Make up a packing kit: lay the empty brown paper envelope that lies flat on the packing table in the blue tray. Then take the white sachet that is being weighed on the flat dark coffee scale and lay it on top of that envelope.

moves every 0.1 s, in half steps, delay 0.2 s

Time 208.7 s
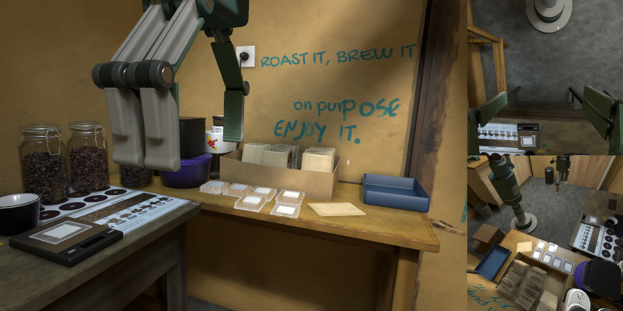C510 R491511328500600500460500408164e594332277

hold
R505502509
R517502523500498500493
R532504544500494500500
R547508566500492500494
R555510580500490500500
R558508586501490499495
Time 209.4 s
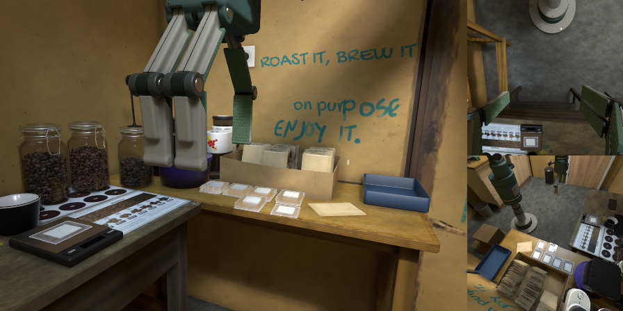C510 R498513337500600500463500407152e596332280

R559508587501490499500
R559510587503490497495
R560510589503490497500
R560510589504490499494
R562510588504492499500
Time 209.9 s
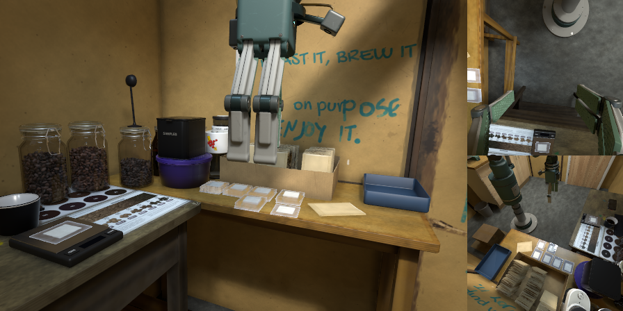C510 R515515361499600498473498404142e601333290

R560510586504492496495
R560510589504490496500
R559508587503490497495
R560508589503490497500
R559510587504490499494
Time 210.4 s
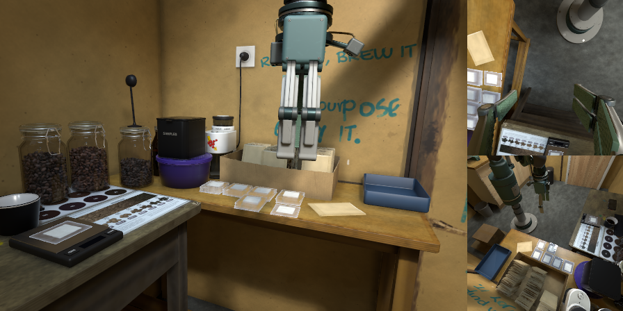C510 R533518385499600498482498402126e605336302

R559510587504490499500
R560510589504490496495
R559510587504490496500
R559510587503490497495
R559514590503490497500
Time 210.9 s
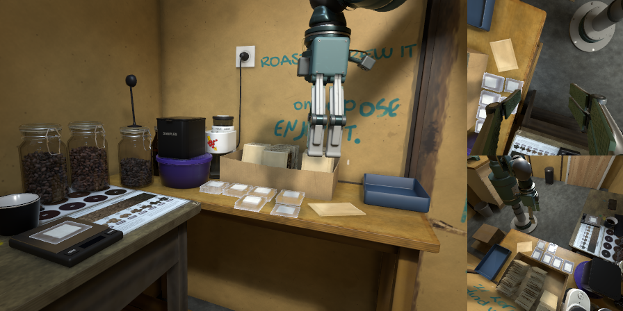C510 R551521412499600498493498400111e609340314

R558518589504490499495
R556526585504490499500
R558536583503490497500
R549552575503490497500
R540566559503490497500
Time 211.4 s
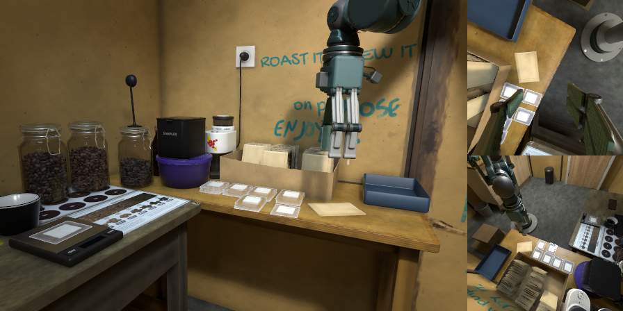C510 R568528435499600498504498400105e613347330

R523564539506492497500
R511550520504496499500
R504528504503498497500
R501512501
hold
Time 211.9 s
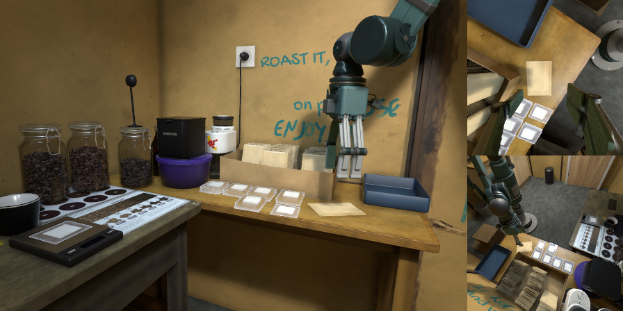C510 R573541442499600500509500400105e612357342

R500500500500500500500
hold
R499508501
R496520504
R496538510500498500500
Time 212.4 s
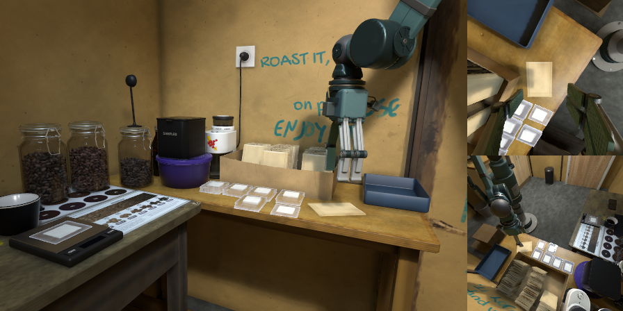C510 R573542442500600500509500400105e612357342

R495558513
R494572514500498500500
R491576514500496500500
R494568511
R497554506
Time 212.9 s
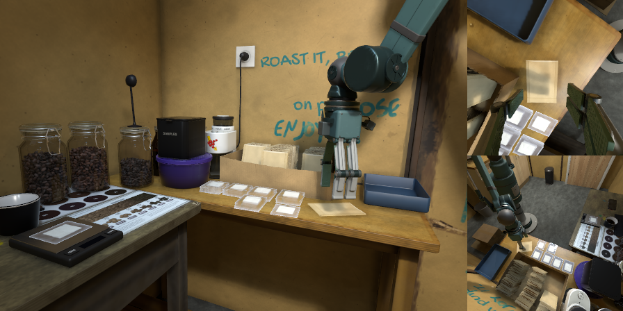C510 R571559445500600500511500401105e608368353

R500538500
R500526500500500500489
R500512500
R500504500500500500490
R500502500
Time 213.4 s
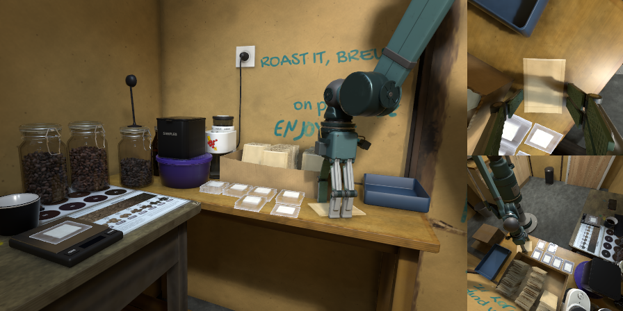C510 R571568446500600500511500401105e605375358

hold
R500504503500500500490
R500504503500500500490
R500504503500500500490
R500504500500500500490
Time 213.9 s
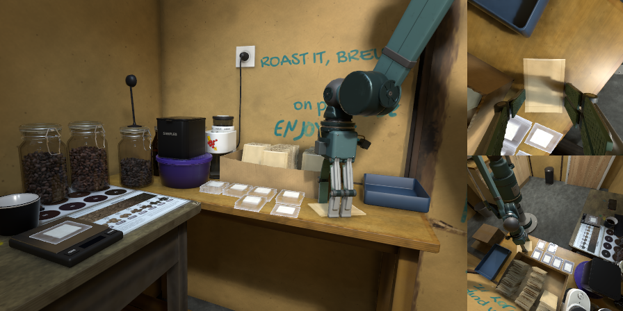C510 R571568446500600500511500401096e606375358

hold
R500504500500500500486
hold
R500506503
hold
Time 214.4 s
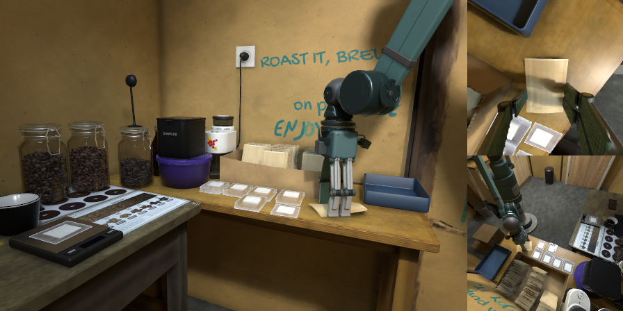C510 R571568446500600500511500401087e606374357

hold
hold
hold
R499502501500500500497
R499492501
R500474500
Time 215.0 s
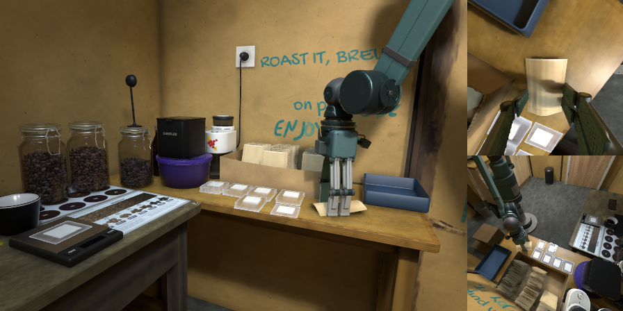C510 R571567446500600500511500401078e606374357

R500456500
R500444500
R500440500
R500446500
R500462500
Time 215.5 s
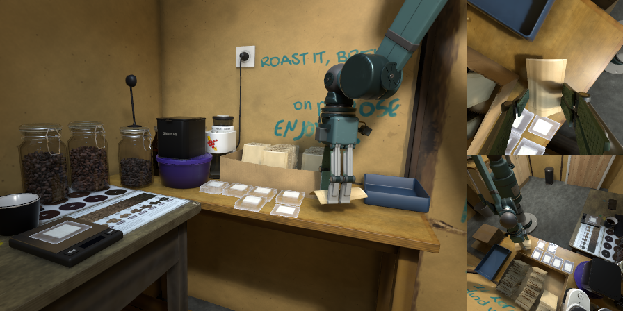C510 R571554446500600500511500401078e608367351

R500480500
R500492500
hold
hold
R503500500
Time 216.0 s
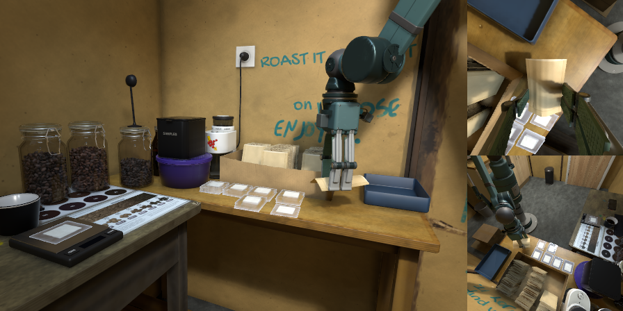C510 R571549446500600500511500401078e609363348

R517498498500504500500
R534498495500510500500
R558494494500516500500
R578492497500520500500
R592492506500524500500
